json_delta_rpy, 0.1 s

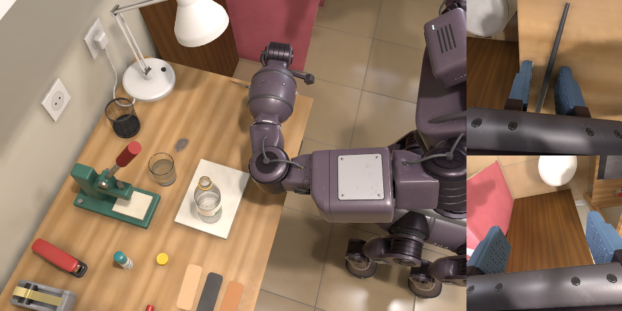R 598 -397 320, 0 0 -100, 0 100 0, 94. L 666 -61 12, 0 0 -100, 7 100 0, 30. Camera 545 699 1043, 15 -44 -89, -95 -31 -1

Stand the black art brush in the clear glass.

{"left": {"grip": 0.00}}
